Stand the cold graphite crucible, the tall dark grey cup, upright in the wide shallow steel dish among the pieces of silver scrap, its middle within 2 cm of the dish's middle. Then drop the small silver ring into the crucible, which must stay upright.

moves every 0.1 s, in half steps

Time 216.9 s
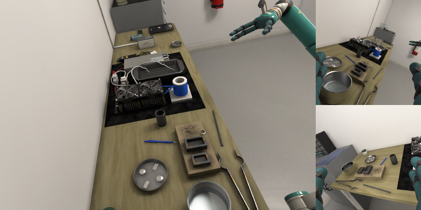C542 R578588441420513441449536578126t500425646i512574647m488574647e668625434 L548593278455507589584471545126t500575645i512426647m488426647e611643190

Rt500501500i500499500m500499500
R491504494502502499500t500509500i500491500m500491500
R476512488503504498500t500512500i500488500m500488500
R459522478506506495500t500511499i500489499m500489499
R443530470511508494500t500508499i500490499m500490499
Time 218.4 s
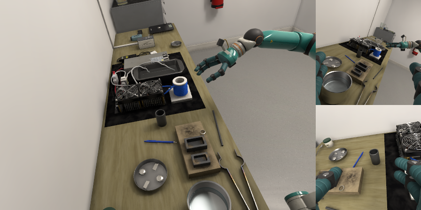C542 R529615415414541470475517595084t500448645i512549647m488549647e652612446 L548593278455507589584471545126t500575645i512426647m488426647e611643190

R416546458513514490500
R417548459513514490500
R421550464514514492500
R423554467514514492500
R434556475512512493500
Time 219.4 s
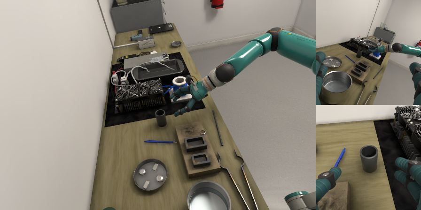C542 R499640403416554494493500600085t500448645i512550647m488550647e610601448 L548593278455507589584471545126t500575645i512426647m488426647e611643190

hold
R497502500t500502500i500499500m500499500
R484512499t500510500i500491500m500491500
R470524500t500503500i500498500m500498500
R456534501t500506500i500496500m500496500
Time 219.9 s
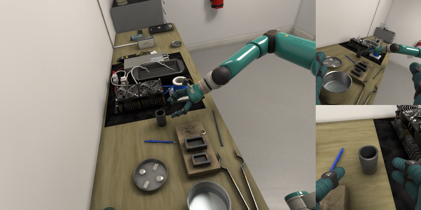C542 R495643403416555494493500600075t500454645i512546647m488546647e607602447 L548593278455507589584471545126t500575645i512426647m488426647e611643190

R448540501i500495500m500495500
R450540500t500501500i500495500m500495500
R456536498t500502500i500495500m500495500
R468526497t500503500i500498500m500498500
R476518498t500509500i500495500m500495500
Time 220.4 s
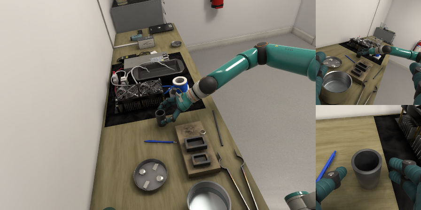C542 R484652402416555494493500600065t500458645i512540647m488540647e598613442 L548593278455507589584471545126t500575645i512426647m488426647e611643190

R487510500t500501500i500499500m500499500
Rt500506500i500494500m500494500
Rt500499500i500501500m500501500
R500500500t500504500i500496500m500496500
Rt500511500i500489500m500489500
Rt500512500i500488500m500488500
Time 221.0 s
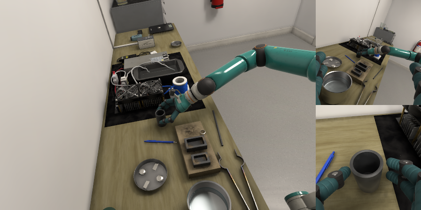C542 R482653402416554494493500600051t500465645i512534647m488534647e597614442 L548593278455507589584471545126t500575645i512426647m488426647e611643190

Rt500505500i500496500m500496500
Rt500504499i500497499m500497499
Rt500508497i500494498m500494498
Rt500513496i500490497m500489497
Ri500491498m500490498
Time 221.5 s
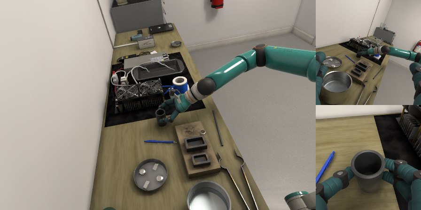C542 R482653402416555494493500600038t500472645i512527646m488528646e597614442 L548593278455507589584471545126t500575645i512426647m488426647e611643190

Rt500512497i500490498m500489498
Ri500491498
Rm500490498
hold
hold
R502482499
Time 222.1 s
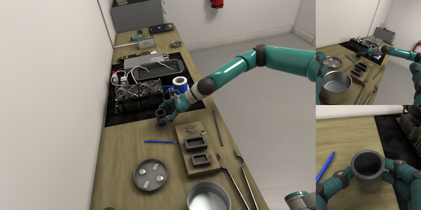C542 R482653402416555494493500600038t500472645i512527646m488527646e597614442 L548593278455507589584471545126t500575645i512426647m488426647e611643190

R501462494
R496442478
R492434456
R489448431499496498500
R486468411499494498500
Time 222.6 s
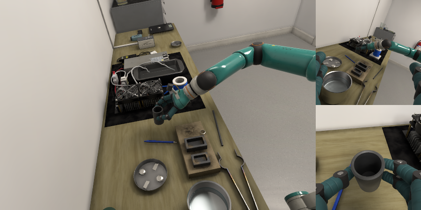C542 R481639391417555493491500600038t500472645i512527646m488527646e591610440 L548593278455507589584471545126t500575645i512426647m488426647e611643190

R483486400500492500500
R481494397500492500500
R481500397500492500500
R482500399498490501500
R483502398498490501500
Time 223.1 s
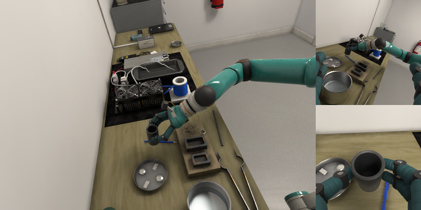C542 R476638363417555486483500599038t500472645i512526646m488527646e575620427 L548593278455507589584471545126t500575645i512426647m488426647e611643190

R482502399500492500500
R483506403500492500500
R484512412500492500500
R489524431500494500500
R491534452500496500500
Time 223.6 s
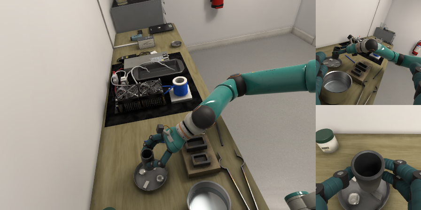C542 R472642340419555481477500597038t500472645i512526646m488527646e564627410 L548593278455507589584471545126t500575645i512426647m488426647e611643190

R495536474500496500500
R497530490498496501500
R502518499
hold
hold
hold
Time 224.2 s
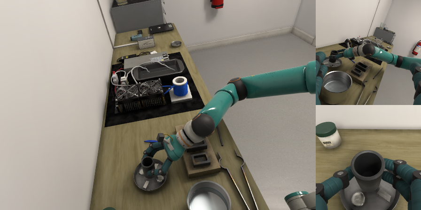C542 R471647338419554479475500597038t500472645i512526646m488527646e564630408 L548593278455507589584471545126t500575645i512426647m488426647e611643190

hold
R500502500
R500504500
R503508500
R503510500
R502510499
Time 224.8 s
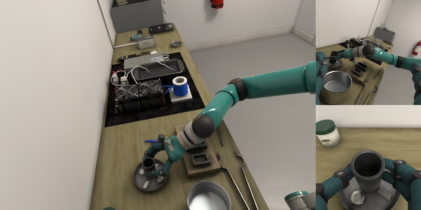C542 R472649338419554479475500597038t500472645i512526646m488527646e564631408 L548593278455507589584471545126t500575645i512426647m488426647e611643190

R500508500
R500508500
R500510500
R500510500
R500510500
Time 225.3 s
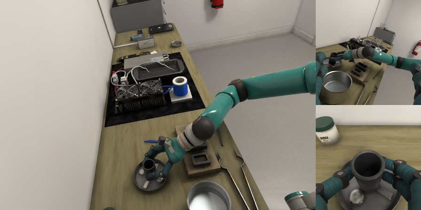C542 R472651338419554479475500597038t500472645i512526646m488527646e565632408 L548593278455507589584471545126t500575645i512426647m488426647e611643190

R500510500
R501512502
R500500500
hold
hold
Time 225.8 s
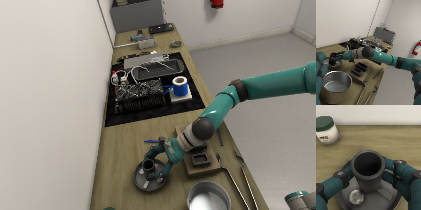C542 R471652338419554479475500597038t500472645i512526646m488527646e565632408 L548593278455507589584471545126t500575645i512426647m488426647e611643190

hold
hold
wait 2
Rt500506500i500497501m500495500
Rt500491505i500509503m500510503
Rt500469505i500529504m500528504
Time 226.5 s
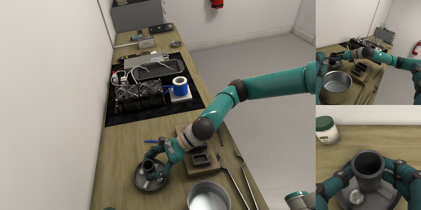C542 R471652338419554479475500597041t500470647i512529648m488529648e565632408 L548593278455507589584471545126t500575645i512426647m488426647e611643190

Rt500456500i500543500m500537501
Rt500464496i500536497m500536497
Rm500522496
Rt500493497i500509497m500511497
hold
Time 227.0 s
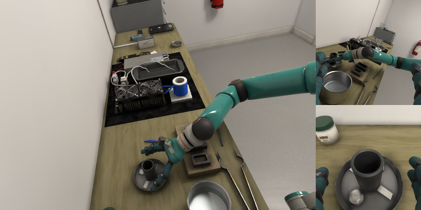C542 R471652338419554479475500597126t500426646i512572647m488572647e565632408 L548593278455507589584471545126t500575645i512426647m488426647e611643190

R501498502t500501499i500498499m500499499
R507490502t500510500i500489500m500490500
R515478504t500512500i500488500m500489500
R526464508t500511500i500488500m500489500
R535456514t500508500i500489500m500490500
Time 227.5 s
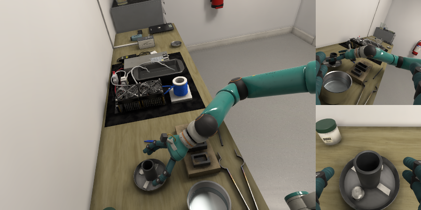C542 R475647339419554479475500597106t500438646i512560647m488562647e566630410 L548593278455507589584471545126t500575645i512426647m488426647e611643190

R543456520502500499500t500506500i500488500m500489500
R548460527502498496500t500505500i500488500m500489500
R549468528506496488500t500506499i500488497m500490499
R548476531510492480500t500507500i500488492m500489496
R545482534512490476500t500508500i500487486m500488491
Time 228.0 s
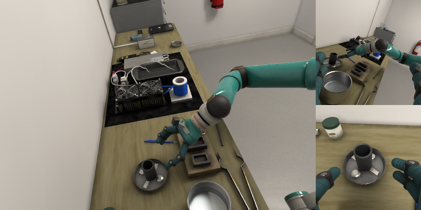C542 R487638346424562479472498596079t500447646i512541644m488545646e569622420 L548593278455507589585471545126t500575645i512426647m488426647e611643190

R544488535512490473500t500509498i500489487m500486485
R545492536512490473500t500509495i500490492m500489488
R545494536512490473500t500509491i500490497m500490493
R545496536512490473500t500510488i500494499m500491498
R545498536512490473500t500511488i500494499m500494499
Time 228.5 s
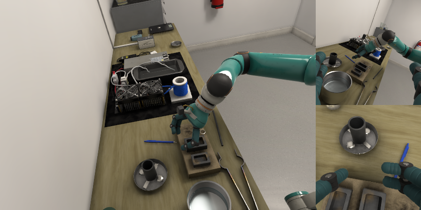C542 R500636356443580481463495593046t500463637i512525631m488526631e572610427 L548593278455507589585471545126t500575645i512426647m488426647e611643190

R545498536511490474500t500509492m500495499
R543498538511490474500t500507497i500497500
R543498538512490473500t500506500m500498500
R543498538512490473500t500505500
R543500538512490473500t500504500
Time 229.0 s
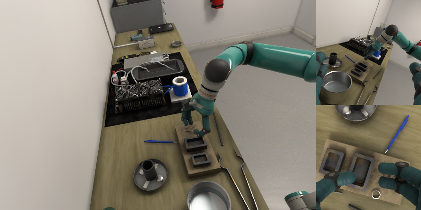C542 R512636366465593486453496588030t500475630i512521631m488522631e576602432 L548593278455507589585471545126t500575645i512426647m488426647e611643190

R545504536512490473500t500505498i500498499m500498499
R544510535514490475500t500500499i500499500m500499500
R541516534514490475500t500502499i500497499m500497499
R532530526512490473500t500500501i500501500m500501500
R518546514511490474500
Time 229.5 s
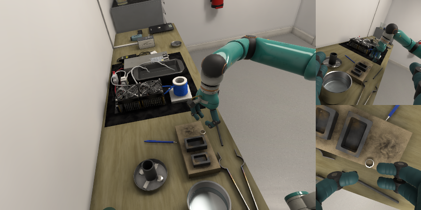C542 R524640375489599495444498583025t500478629i512519630m488520630e577599434 L548593278455507589585471545126t500575645i512426647m488426647e611643190

R506552505510492480500m500501501
R501548502508496487500
R500538500504498492500
R499530498
R499518498
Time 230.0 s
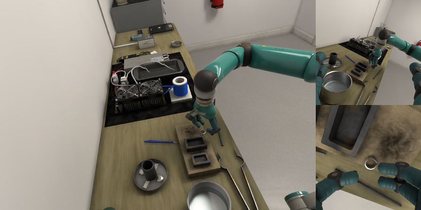C542 R525651376501600501441500581026t500478629i512521630m488521631e574604431 L548593278455507589584471545126t500575645i512426647m488426647e611643190

R500508500
hold
hold
hold
R499502498
R496506498
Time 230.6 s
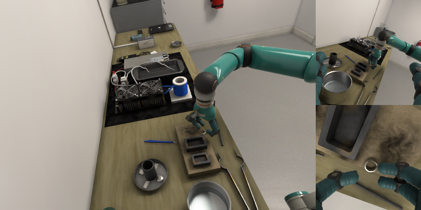C542 R525653376501600501441500581026t500478629i512521630m488521631e574605431 L548593278455507589584471545126t500575645i512426647m488426647e611643190

R493508498
R492508499
R493510498
R496510498
R499510498
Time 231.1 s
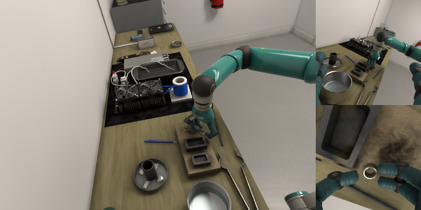C542 R523655375501600501441500581026t500478629i512521630m488521631e573606430 L548593278455507589584471545126t500575645i512426647m488426647e611643190

R500512500
R500512500
R500512500
R500510500
R500510500
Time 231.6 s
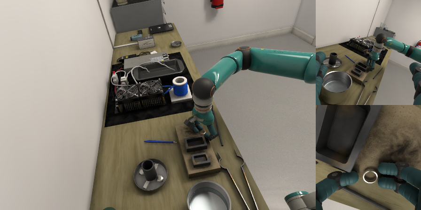C542 R523657375500600501441500581026t500478629i512521630m488521630e574608430 L548593278455507589585471545126t500575645i512426647m488426647e611643190

R500500500
hold
hold
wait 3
Rt500506500i500496500m500495500
hold
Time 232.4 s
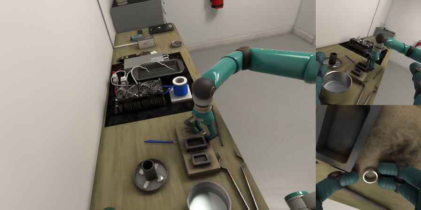C542 R523657375500600501441500581024t500479629i512520630m488520631e574608430 L548593278455507589584471545126t500575645i512426647m488426647e611643190

R500502500i500496500m500495500
R500504500t500503500i500496500m500495500
R500506500i500496500m500495500
Rt500497500i500496500m500499500
Rt500497500i500496501
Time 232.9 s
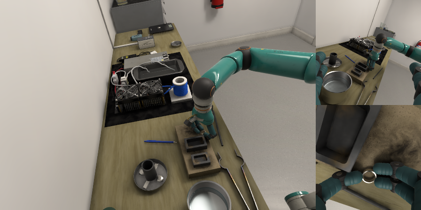C542 R523657376500600501441500581015t500483629i512514630m488516631e574608430 L548593278455507589585471545126t500575645i512426647m488426647e611643190

Ri500496500m500501500
R502504499i500495500
hold
Ri500495500
Ri500495500
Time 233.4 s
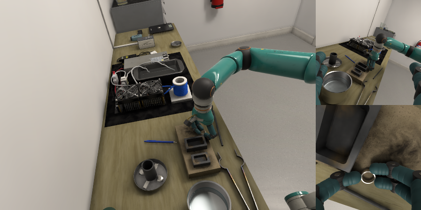C542 R523657376500600501441500581014t500481629i512509630m488516630e574608430 L548593278455507589584471545126t500575645i512426647m488426647e611643190

hold
Rt500502500i500501500m500499500
Rt500504499i500499499m500498499
Rt500505499m500497499
hold
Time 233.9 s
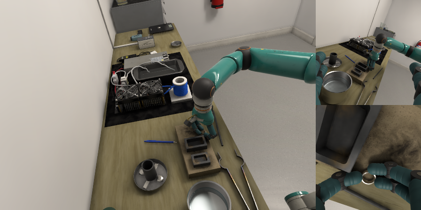C542 R523658375500600501441500581011t500483629i512507630m488516630e574608430 L548593278455507589584471545126t500575645i512426647m488426647e611643190

hold
R500490500i500499500m500496499
R501472502498500501500
R501448502496504508500i500498500
R500430500492506516500
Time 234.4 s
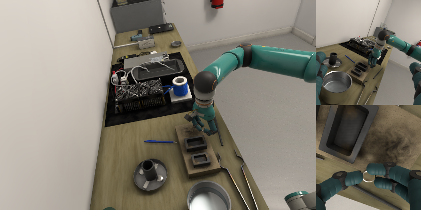C542 R523650375497600498442499582009t500484629i512506630m488515631e574605431 L548593278455507589585471545126t500575645i512426647m488426647e611643190

R491422492490510523500
R480426483488512527500t500504499m500495499
R457444470486512528500
R440466457484512529500
R430484450484512529500
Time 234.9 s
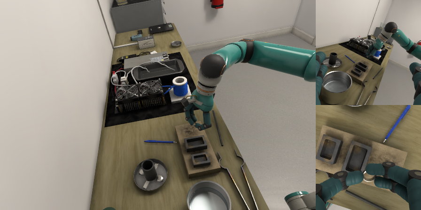C542 R514635369474596489451496587008t500485630i512505629m488516632e575600432 L548593278455507589584471545126t500575645i512426647m488426647e611643190

R430492450487512530500i500499500m500494497
R430496450487512530500
R429498448486512531500
R429500448486512531500
R430498450486514531500
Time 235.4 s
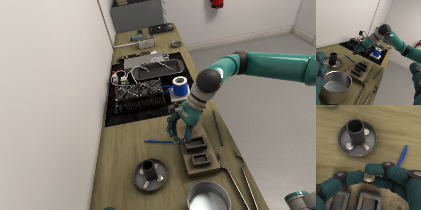C542 R492634354445582482463496593008t500485630i512504629m488516632e567608423 L548593278455507589584471545126t500575645i512426647m488426647e611643190

R430498450484514529500
R429500448486512528500
R430504450487512530500
R435508453489512528500
R446518461492508519500
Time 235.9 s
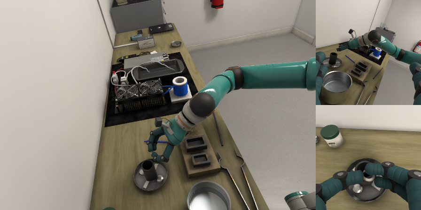C542 R474634340425563480474499597008t500485630i512504629m488516632e560618411 L548593278455507589584471545126t500575645i512426647m488426647e611643190

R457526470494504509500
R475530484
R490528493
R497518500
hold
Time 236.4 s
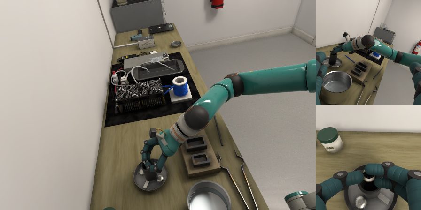C542 R469640337423561480475500597008t500485630i512504629m488516632e559622406 L548593278455507589584471545126t500575645i512426647m488426647e611643190

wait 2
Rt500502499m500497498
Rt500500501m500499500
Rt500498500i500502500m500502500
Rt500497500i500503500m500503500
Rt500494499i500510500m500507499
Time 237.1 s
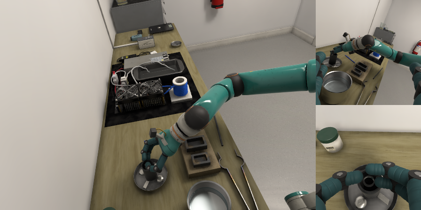C542 R469640337423561480475500597011t500483630i512505629m488517632e559622406 L548593278455507589584471545126t500575645i512426647m488426647e611643190

Rt500494499i500515501
Ri500513501m500503499
Rt500498500i500509501
hold
hold
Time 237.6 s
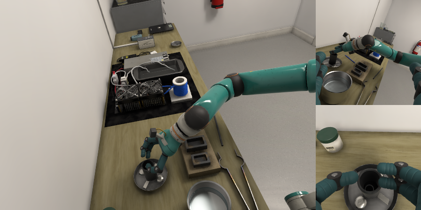C542 R469640337423561480475500597027t500477629i512520630m488522631e559622406 L548593278455507589584471545126t500575645i512426647m488426647e611643190

R502492499t500494500i500507500m500506500
R503476500t500488503i500515505m500515505
R507456502t500485508i500515507m500514507
R512438503i500511507m500511507
R521426504501500502500
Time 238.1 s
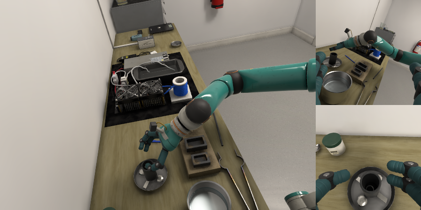C542 R471632337423561480475500597056t500463636i512536637m488536637e558618407 L548593278455507589584471545126t500575645i512426647m488426647e611643190

R530422507
R532428509
R530436507e498476507
R525448506
R521462504
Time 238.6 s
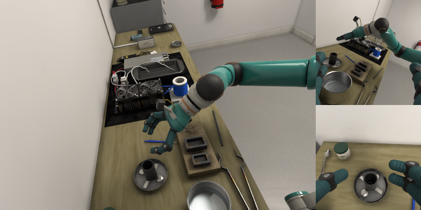C542 R478615339423560480475500597060t500461638i512538639m488538639e557611410 L548593278455507589585471545126t500575645i512426647m488426647e611643190

R514474505
R507488502
hold
hold
hold
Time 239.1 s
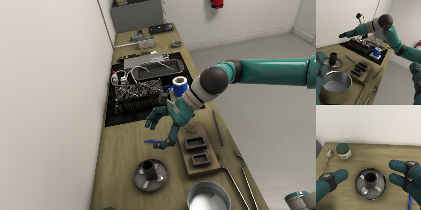C542 R480610340423560480475500597060t500461637i512538639m488538639e557609410 L548593278455507589584471545126t500575645i512426647m488426647e611643190

hold
hold
hold
hold
hold
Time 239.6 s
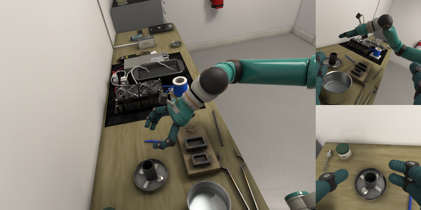C542 R480610340423560480475500597060t500461637i512538639m488538639e557609410 L548593278455507589584471545126t500575645i512426647m488426647e611643190

done
